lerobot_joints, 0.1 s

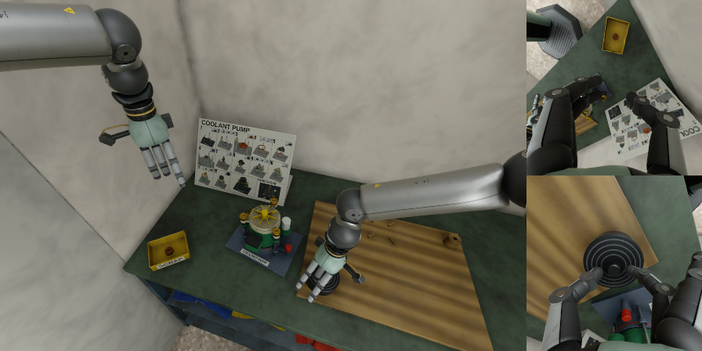R joints 87 37 -125 109 -55 -13 27, 430 -197 917, 0 1 -100, -65 76 1, 33, tips 0 -26 145, 23 103 129, 0 24 146, -23 100 131. L joints 125 32 -127 89 -74 29 -9, 588 249 1226, 0 0 -100, 87 49 0, 35, tips 0 27 145, 23 -26 146, 0 -26 146, -23 -103 129. Torso joints 907. Base. Head -1 45. Camera 137 -2 1636, 70 -1 -71, -2 -100 0
{"right_j1.pos": 87.0, "right_j2.pos": 36.8, "right_j3.pos": -124.5, "right_j4.pos": 108.5, "right_j5.pos": -55.3, "right_j6.pos": -13.2, "right_j7.pos": 27.4, "right_grip.pos": 26, "right_thumb_x.pos": 0.0, "right_thumb_y.pos": -26.1, "right_thumb_z.pos": 144.9, "right_index_x.pos": 23.0, "right_index_y.pos": 103.0, "right_index_z.pos": 128.7, "right_middle_x.pos": 0.0, "right_middle_y.pos": 24.5, "right_middle_z.pos": 146.5, "right_ring_x.pos": -23.0, "right_ring_y.pos": 100.5, "right_ring_z.pos": 131.1, "left_j1.pos": 124.7, "left_j2.pos": 31.5, "left_j3.pos": -126.9, "left_j4.pos": 88.6, "left_j5.pos": -73.7, "left_j6.pos": 29.4, "left_j7.pos": -9.0, "left_grip.pos": 28, "left_thumb_x.pos": 0.0, "left_thumb_y.pos": 27.2, "left_thumb_z.pos": 145.2, "left_index_x.pos": 23.0, "left_index_y.pos": -25.7, "left_index_z.pos": 146.4, "left_middle_x.pos": 0.0, "left_middle_y.pos": -25.6, "left_middle_z.pos": 146.1, "left_ring_x.pos": -23.0, "left_ring_y.pos": -102.5, "left_ring_z.pos": 128.9, "t1.pos": 906.9, "forward.pos": 0.0, "left.pos": 0.0, "turn_left.pos": 0.0, "pan.pos": -1.1, "tilt.pos": 45.0}

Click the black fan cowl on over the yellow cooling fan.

{"right_j1.pos": 86.0, "right_j2.pos": 36.6, "right_j3.pos": -124.7, "right_j4.pos": 107.6, "right_j5.pos": -54.5, "right_j6.pos": -13.7, "right_j7.pos": 26.8, "right_grip.pos": 26, "right_thumb_x.pos": 0.0, "right_thumb_y.pos": -26.1, "right_thumb_z.pos": 145.0, "right_index_x.pos": 23.0, "right_index_y.pos": 103.2, "right_index_z.pos": 128.4, "right_middle_x.pos": 0.0, "right_middle_y.pos": 24.4, "right_middle_z.pos": 146.5, "right_ring_x.pos": -23.0, "right_ring_y.pos": 103.9, "right_ring_z.pos": 127.7, "left_j1.pos": 124.7, "left_j2.pos": 31.6, "left_j3.pos": -126.9, "left_j4.pos": 88.7, "left_j5.pos": -73.7, "left_j6.pos": 29.4, "left_j7.pos": -9.0, "left_grip.pos": 28, "left_thumb_x.pos": 0.0, "left_thumb_y.pos": 27.0, "left_thumb_z.pos": 145.3, "left_index_x.pos": 23.0, "left_index_y.pos": -26.1, "left_index_z.pos": 146.3, "left_middle_x.pos": 0.0, "left_middle_y.pos": -25.8, "left_middle_z.pos": 146.0, "left_ring_x.pos": -23.0, "left_ring_y.pos": -102.6, "left_ring_z.pos": 128.8, "t1.pos": 907.0, "forward.pos": 0.1, "left.pos": -0.1, "turn_left.pos": 0.0, "pan.pos": -1.0, "tilt.pos": 45.1}
